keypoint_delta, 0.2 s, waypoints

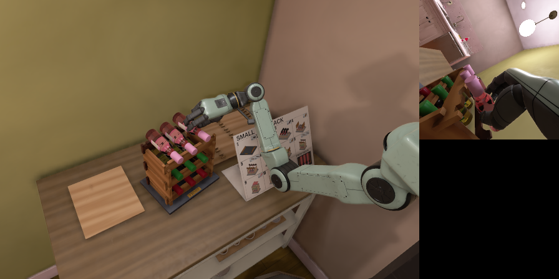R -19 718 810, -66 75 7, -64 -51 -58, 38, tips 19 27 148, 31 85 150, 8 84 150, -13 52 67. Base. Camera 1012, 4 70 72, 100 -6 0

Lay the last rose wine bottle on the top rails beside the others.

R504516497482485499503499513t502533490i498483495m499488496r500499500 B500500500
